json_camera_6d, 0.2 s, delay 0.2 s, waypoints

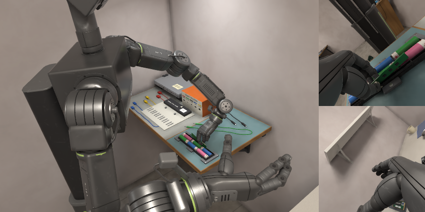R 167 76 417, 57 -59 57, 81 30 -50, 81, tips 13 -10 103, 18 89 104, 3 90 105, -11 90 102, -24 88 86. L 205 172 1153, -4 88 47, 84 -22 50, 3, tips 12 -30 104, 20 -46 105, 5 -46 105, -9 -36 47, -18 -35 43. Base. Camera 805, -12 -84 -52
{"right": {"position": [0.167, 0.076, 0.417], "rotation": [-0.130, -0.748, -0.651, 0.810, 0.299, -0.505], "gripper": 0.081, "thumb": [0.013, -0.010, 0.103], "index": [0.018, 0.089, 0.104], "middle": [0.003, 0.090, 0.105], "ring": [-0.011, 0.090, 0.102], "little": [-0.024, 0.088, 0.086]}, "left": {"position": [0.205, 0.172, 1.153], "rotation": [-0.545, -0.413, 0.730, 0.837, -0.222, 0.500], "gripper": 0.003, "thumb": [0.012, -0.030, 0.104], "index": [0.020, -0.046, 0.105], "middle": [0.005, -0.046, 0.105], "ring": [-0.009, -0.036, 0.047], "little": [-0.018, -0.035, 0.043]}, "base": [0.000, 0.000, 0.000]}

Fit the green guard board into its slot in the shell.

{"right": {"position": [0.167, 0.076, 0.417], "rotation": [-0.131, -0.748, -0.651, 0.810, 0.298, -0.505], "gripper": 0.081, "thumb": [0.013, -0.010, 0.103], "index": [0.018, 0.089, 0.104], "middle": [0.003, 0.090, 0.105], "ring": [-0.011, 0.090, 0.102], "little": [-0.024, 0.088, 0.086]}, "left": {"position": [0.208, 0.173, 1.151], "rotation": [-0.545, -0.382, 0.747, 0.838, -0.222, 0.498], "gripper": 0.000, "thumb": [0.014, -0.040, 0.100], "index": [0.019, -0.041, 0.103], "middle": [0.005, -0.041, 0.103], "ring": [-0.009, -0.036, 0.047], "little": [-0.018, -0.035, 0.043]}, "base": [0.000, 0.000, -0.001]}
